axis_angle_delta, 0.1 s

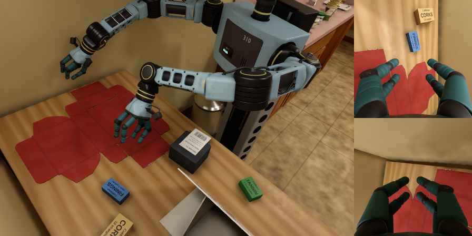R 691 -359 927, 62 -13 -77, -75 -38 -53, 14, tips 19 -15 131, 19 15 131, -19 15 131, -19 -15 131. L 599 80 936, 52 28 -81, 82 10 56, 55, tips 19 36 131, 19 -36 131, -19 -36 131, -19 36 131. Base. Camera 779 565 1541, -43 -57 -70, -86 50 11

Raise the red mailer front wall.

right position: 1.9 -0.1 -5.3; rotation: -0.42 -0.91 0.06 0.4; gripper: 1.4; thumb: 0.0 -0.1 0.0; index: 0.0 0.0 0.0; middle: 0.0 0.0 0.0; ring: 0.0 0.0 0.0
left position: 1.8 -0.1 -5.4; rotation: -0.41 -0.74 -0.53 0.5; gripper: 5.6; thumb: 0.0 0.0 0.0; index: 0.0 0.0 0.0; middle: 0.0 -0.1 0.0; ring: 0.0 0.1 0.0
base: 0.0 0.0 0.0
